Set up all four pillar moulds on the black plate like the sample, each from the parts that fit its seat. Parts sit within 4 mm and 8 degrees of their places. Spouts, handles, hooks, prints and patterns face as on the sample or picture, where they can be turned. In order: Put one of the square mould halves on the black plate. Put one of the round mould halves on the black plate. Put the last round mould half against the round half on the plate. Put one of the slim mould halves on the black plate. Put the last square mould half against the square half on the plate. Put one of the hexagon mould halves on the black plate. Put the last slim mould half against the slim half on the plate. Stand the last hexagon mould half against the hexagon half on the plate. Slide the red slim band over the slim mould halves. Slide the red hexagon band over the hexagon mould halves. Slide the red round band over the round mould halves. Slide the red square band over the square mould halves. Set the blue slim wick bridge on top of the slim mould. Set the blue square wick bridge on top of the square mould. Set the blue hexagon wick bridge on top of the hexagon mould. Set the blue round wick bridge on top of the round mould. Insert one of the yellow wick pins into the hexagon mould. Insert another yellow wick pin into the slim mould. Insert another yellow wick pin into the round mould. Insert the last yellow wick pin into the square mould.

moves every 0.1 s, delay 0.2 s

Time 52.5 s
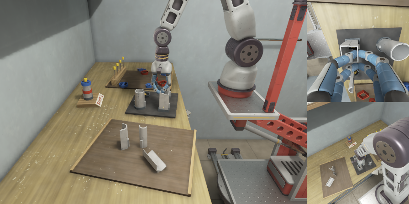C528 R514605474500600499401501516000t518494646i518507646m482506646r482496646e560460476

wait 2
Rt500510495i500485493m500484492r500516492
Rt500502499i500496498m500496498r500504498
Rt500499500i500501500m500501500r500499500
R500499500
R500498500t500499500i500501500m500501500
R500496500r500500499
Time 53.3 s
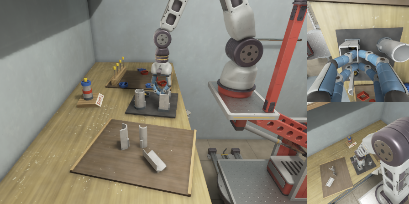C528 R514607474500600499401501516000t518493646i518508646m482507646r482494647e558460476

R500491500t500497500i500503500m500503500r500497500
R499487499t500492500i500507500m500508500r500490500
R497484494t500492500i500508500m500509500r500490500
R494484487501499500500i500506500m500507500
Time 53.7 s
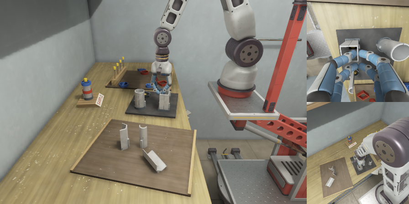C528 R514605474500600499401501516003t518491646i518510646m482509647r482493646e560460476

R488489475501498500500
R482496464500498500500r500498500
R478501455500498500500
R477502452500497500500
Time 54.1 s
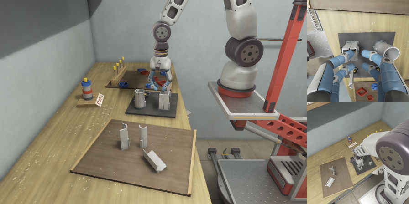C528 R511599469500600500401500515018t518483646i518517646m482517646r482484646e564458474

R476503450499497500500
R476503450499497500500
R476502450
R476502451500497501500
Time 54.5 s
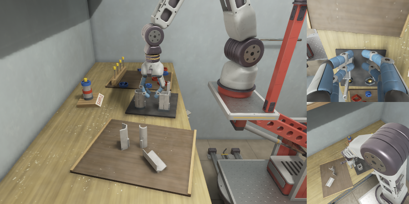C528 R502600450500600500401500511019t518483646i518517646m482517647r482483646e558461465

R477502451500497501500
R476502451499497500500
R476502452499497500500
R477502454
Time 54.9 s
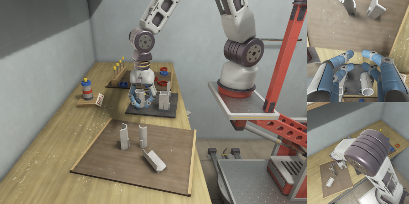C528 R492601430500600500400500507019t518483646i518517646m482517647r482483646e551467455

R481502459500498501500
R484502467500498500500
R489501477
R493500486499499500500
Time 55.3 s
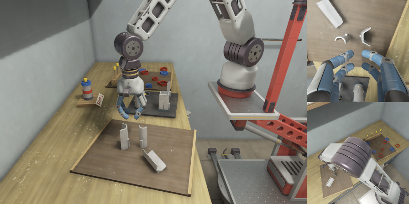C528 R483601412500600500400500504019t518483646i518517646m482517647r482483646e545474445

R497500494
R499500498
hold
hold
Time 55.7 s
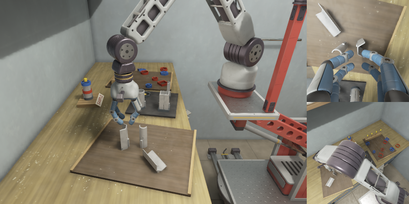C528 R480602405500600500400500502019t518483646i518517646m482517647r482483646e543477441

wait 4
R500507500i500499500m500498500r500501500
R500513500t500504500i500496500m500495500r500504500
R500516501
R500513501i500496500m500495500r500504500
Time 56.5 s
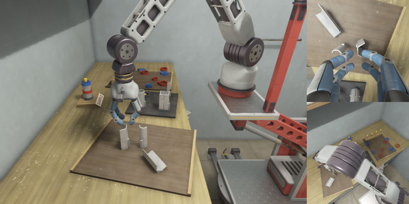C528 R480602405500600499400500502019t518483646i518517646m482517647r482483646e542477441

R500508500t500504500i500496500m500495500r500504500
Ri500496500m500495500r500504500
Rt500504500i500496500m500495500r500504500
Rt500504501i500496500m500495500r500504500
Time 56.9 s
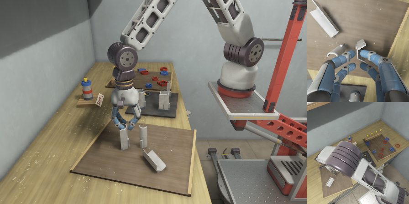C528 R480608405500600499400500502010t518487646i518513646m482512647r482487646e540480440

Ri500496500m500495500r500504500
Rt500504500i500496500r500504500
Rt500501500i500499500m500498500r500501500
Rt500507497i500490496m500490495r500509496
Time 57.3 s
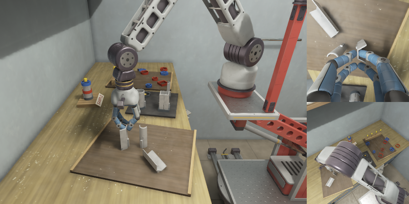C528 R480608405500600499400500502002t518492647i518509647m482506647r482491647e540480440

Rt500513493i500481490m500481489r500518490
Rt500517490i500476486m500476485r500524486
Rt500516491r500523487
R500497501t500516492i500476487
R501492503m500477487
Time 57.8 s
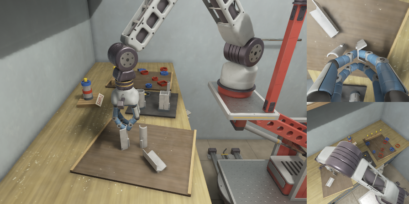C528 R480608405500600499400500502000t518494646i518507646m482504646r482493646e540480440

R502486513
R504482526500501500500
R507479540500502500500
R509477547500502500500
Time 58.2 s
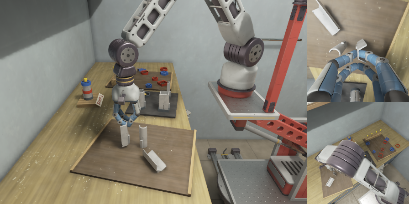C528 R481604408500600499400500502000t518494646i518507646m482504646r482493646e541478442

R509476552500502500500
R509477553
R509477554501502500500
R509477554501502500500
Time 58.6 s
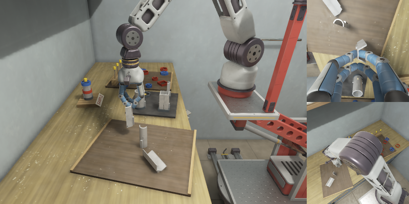C528 R484595427500600499400500505000t518494646i518507646m482503646r482493646e548469453

R509476554501502500500
R510477553500502499500
R510479552500502499500
R509485551501502500500
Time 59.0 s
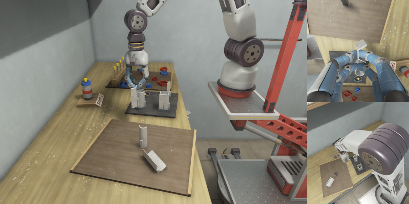C528 R488585449500600499400500508000t518494646i518507646m482503646r482493646e557462465

R509490552501502500500
R509495554501502500500
R509497556
R510499556501502500500
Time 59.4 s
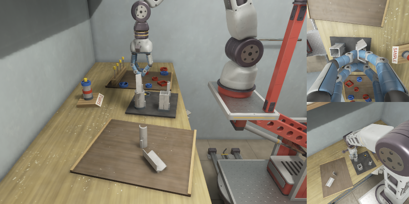C528 R492580470500600499401500511000t518494646i518507646m482503646r482493646e565458474

R509504551
R508511544500502499500
R506523537
R505535534501501500500
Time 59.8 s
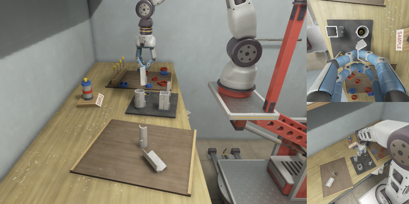C528 R495580492500600499401500513000t518494646i518507646m482503646r482493646e568456481

R505541530501501500500
R505538526
R503529520500501500500
R502519513
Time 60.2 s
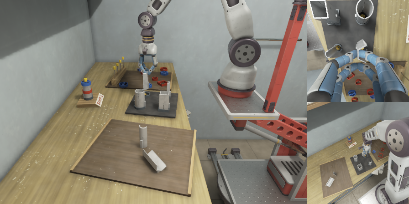C528 R498594505501600499401501515000t518494646i518507646m482503646r482493646e560460488

R501510507
hold
hold
hold
